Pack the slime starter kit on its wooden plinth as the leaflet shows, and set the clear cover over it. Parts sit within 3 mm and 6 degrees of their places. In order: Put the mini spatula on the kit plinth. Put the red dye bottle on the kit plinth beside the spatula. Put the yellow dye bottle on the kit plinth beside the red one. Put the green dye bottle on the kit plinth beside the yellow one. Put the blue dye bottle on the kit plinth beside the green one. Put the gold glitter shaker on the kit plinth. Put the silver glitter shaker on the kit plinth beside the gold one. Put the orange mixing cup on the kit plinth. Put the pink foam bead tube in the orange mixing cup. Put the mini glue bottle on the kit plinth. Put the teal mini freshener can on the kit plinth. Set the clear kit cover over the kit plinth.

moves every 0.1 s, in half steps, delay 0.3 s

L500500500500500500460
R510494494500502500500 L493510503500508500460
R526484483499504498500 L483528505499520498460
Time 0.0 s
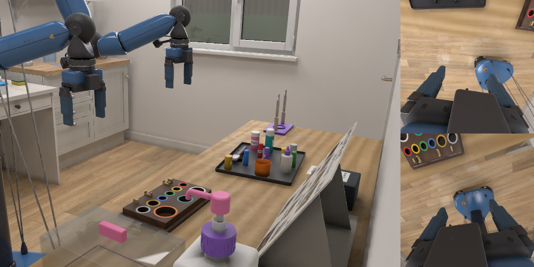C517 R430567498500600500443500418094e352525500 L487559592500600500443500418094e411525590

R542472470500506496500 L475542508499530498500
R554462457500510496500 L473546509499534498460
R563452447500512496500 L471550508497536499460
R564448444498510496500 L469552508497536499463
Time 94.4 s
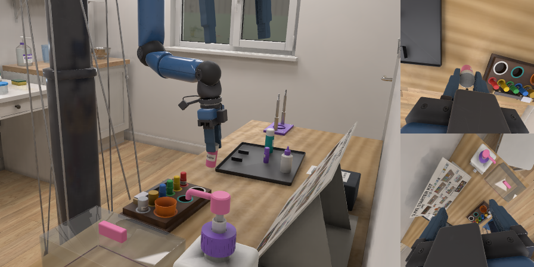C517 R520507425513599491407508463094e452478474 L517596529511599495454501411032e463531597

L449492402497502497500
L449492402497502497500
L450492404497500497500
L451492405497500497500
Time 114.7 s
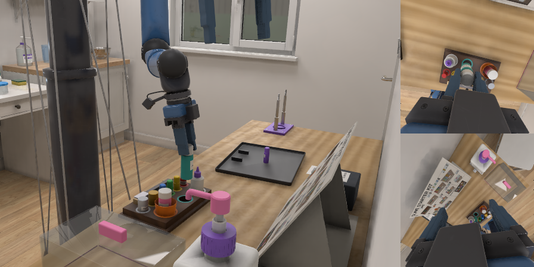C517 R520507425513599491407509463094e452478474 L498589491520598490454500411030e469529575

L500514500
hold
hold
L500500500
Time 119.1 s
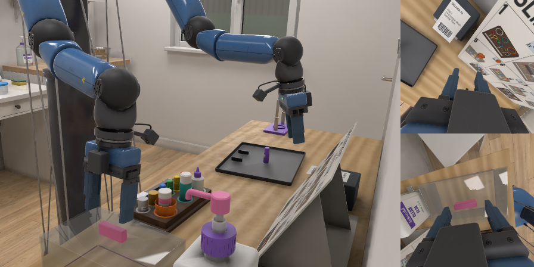C517 R463587412493599487415500553076e418514481 L570574495521598502504501400037e504510553

R506516498
R511532495500498500500
R507536497
R504532498
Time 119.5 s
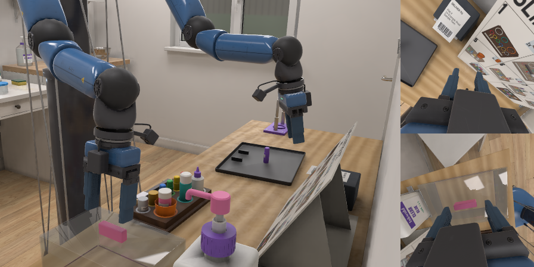C517 R463588412493599487415501553076e418514481 L570574495521598502504501400037e504510553

R500526500
R498516501
R498508501
hold
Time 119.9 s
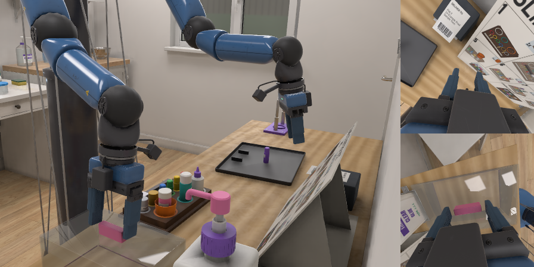C517 R465595412492599487415500552076e421511478 L570574495521598502504501400037e504510553

hold
R500500500500500500474
hold
hold
hold
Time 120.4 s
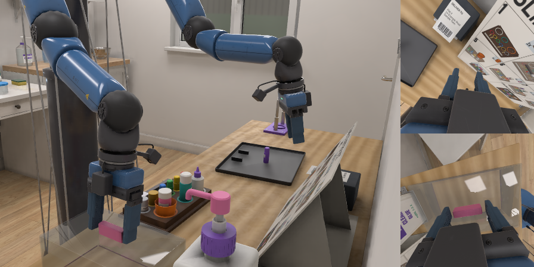C517 R465597412493599487415500552076e422510477 L570574495521598502504501400037e504510553

hold
hold
R500496500
R501476502
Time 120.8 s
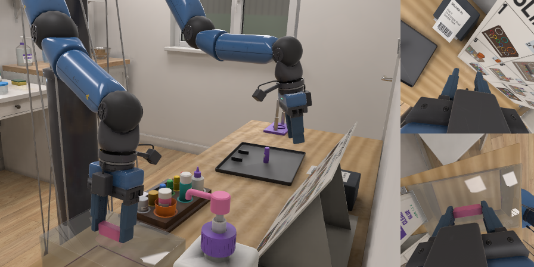C517 R465597412493599487415500552059e422510477 L570574495521598502504501400037e504510553

R502450504500496500500
R506428519500488500500
R509418539500480500500
R512430556498472501500
R515452563498466501500
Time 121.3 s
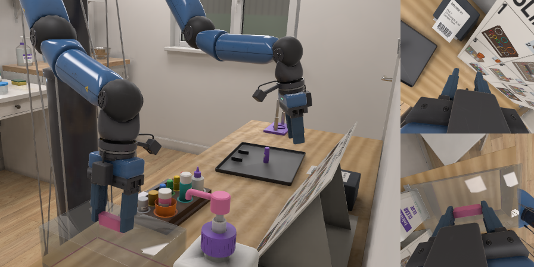C517 R465590412493599487413500550059e420512479 L570574494521598502504501400037e504510553

R517470564500462500500
R520478565502462499500
R518484566501464502500 L500500500
R518484566501464502500
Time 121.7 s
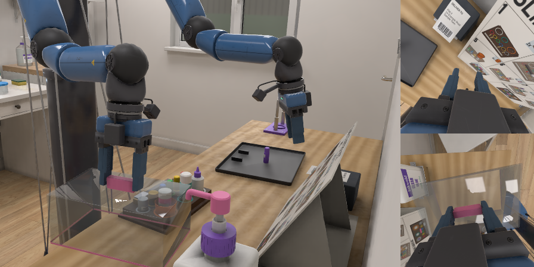C517 R468577425496599485404501528059e416520490 L570574495521598502504501400037e504510553

R518484566500464500500
R518484566500464500500
R516482567500464500500
R516482567502464499500
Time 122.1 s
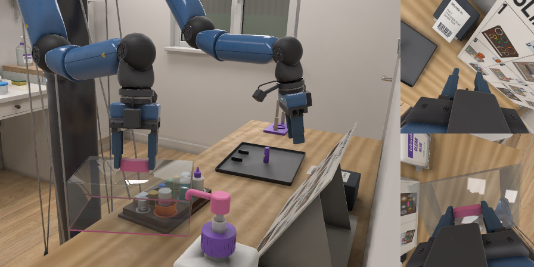C517 R473573439500599485400500500059e412524499 L570574495521598502504501400037e504510552

R517484564502464499500
R517484564500464500500
R518484566500464500500
R518484566500464500500
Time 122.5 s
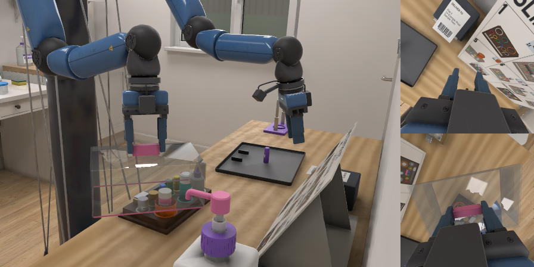C517 R477569455505599486405500468059e409527507 L570574495521598502504501400037e504510552

R516484567500464500500
R516484567500464500500
R516486567500464500500
R516494567502464499500
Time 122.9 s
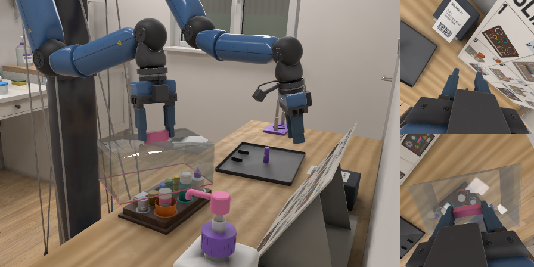C517 R481567468508599487416500446059e407528511 L570574495521598502504501400037e504510552

R515512565502464499500
R516532560500466500500
R512554545500476500500
R507570527500486500500
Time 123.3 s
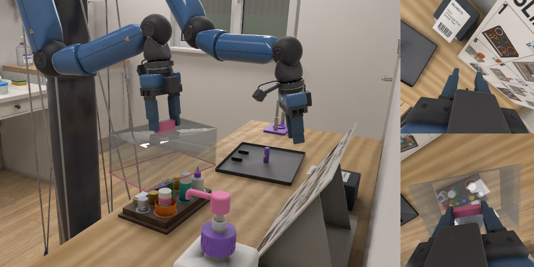C517 R485565483512599490435500424059e406529515 L570574495521598502504501400037e504510553

R501568513
R499558503500498500500
R499544498
R499530498
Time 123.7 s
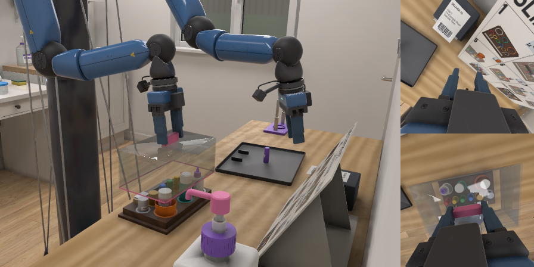C517 R487580492513599492448500415059e403530518 L570574495521598502504501400037e504510553

R500518500
R498510501
hold
hold
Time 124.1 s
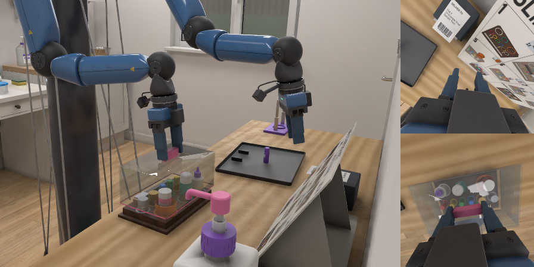C517 R487588492513599492448500414059e402530518 L570574495521598502504501400037e504510553

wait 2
R501500502
R503504503503500501500
R503506501
R500508500
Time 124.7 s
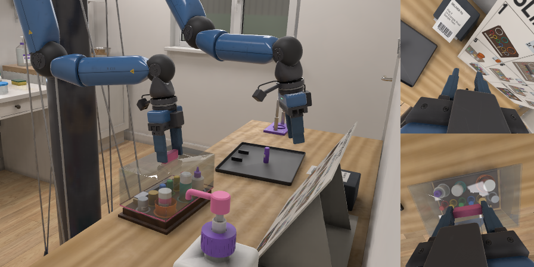C517 R487589492513599492448500414059e402530518 L570574495521598502504501400037e504510553

R500510500
R500512500
R501512502
R499512503
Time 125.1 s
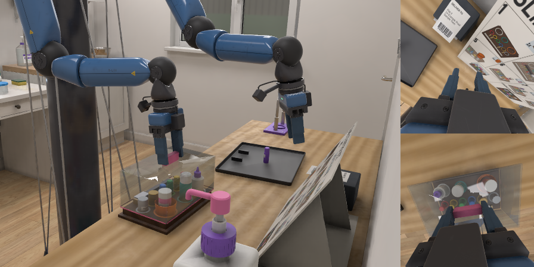C517 R488591492512599493448500414059e403529518 L570574495521598502504501400037e504510553

R498510501
R498508501
R500502500
hold
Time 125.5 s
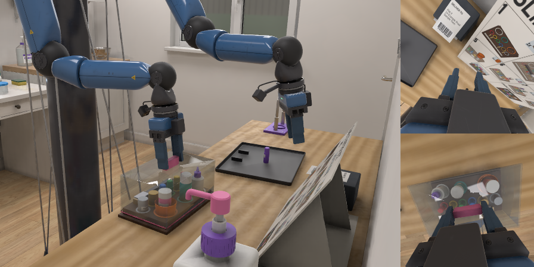C517 R488594492512599493448500414059e403529518 L570574495521598502504501400037e504510553

hold
R500500500500500500514
hold
hold
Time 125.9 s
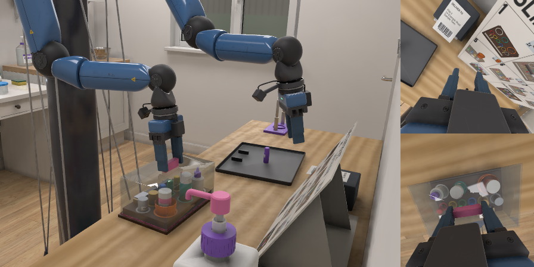C517 R488595492512599493448500414059e404529518 L570574495521598502504501400037e504510553

hold
hold
hold
R498490501500500500520
R498470501
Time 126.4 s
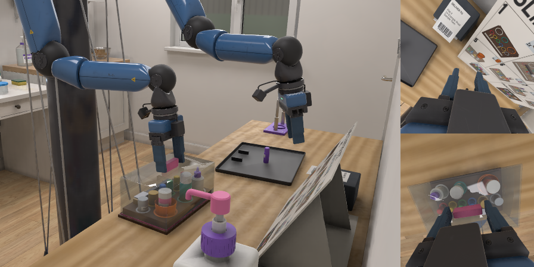C517 R488595492512599493448500414073e404529518 L570574495521598502504501400037e504510553

R491446504
R477426507
R460428512
R444442516
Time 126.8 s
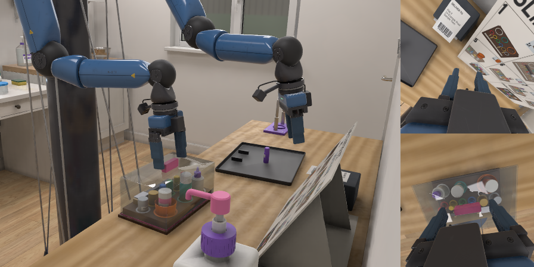C517 R487589492513599493448500414093e402530518 L570574495521598502504501400037e504510553

R444460516
R458478513
R473490507
hold
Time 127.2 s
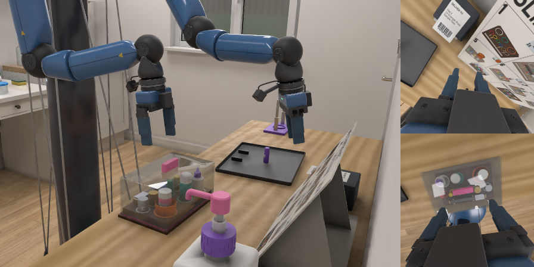C517 R478576495513599493448500414093e395531520 L570574495521598502504501400037e504510553

hold
hold
hold
hold
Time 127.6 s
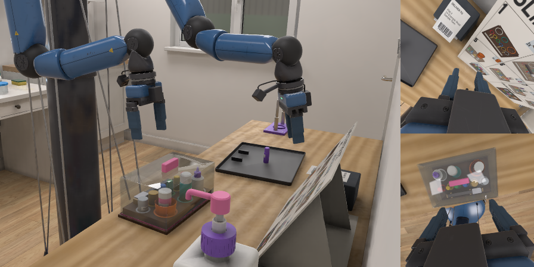C517 R473574496513599493448500414093e390531521 L570574495521598502504501400037e504510553

hold
hold
hold
hold
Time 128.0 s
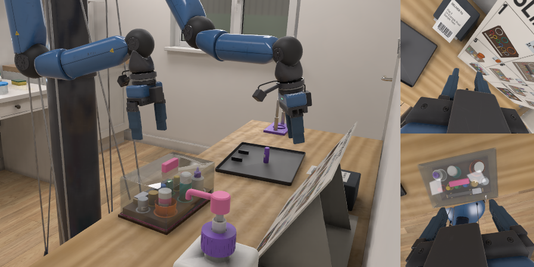C517 R473574496512599493448500414093e390531521 L570574495521598502504501400037e504510553

hold
hold
hold
hold
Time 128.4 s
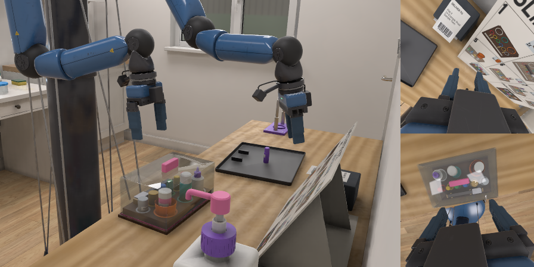C517 R473574496512599493448500414093e390531521 L570574495521598502504501400037e504510553

hold
hold
hold
hold
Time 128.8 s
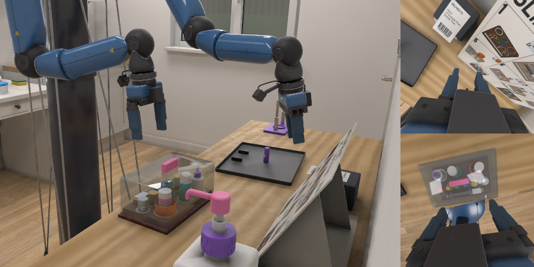C517 R473574496512599493448500414093e390531521 L570574495521598502504501400037e504510553

done
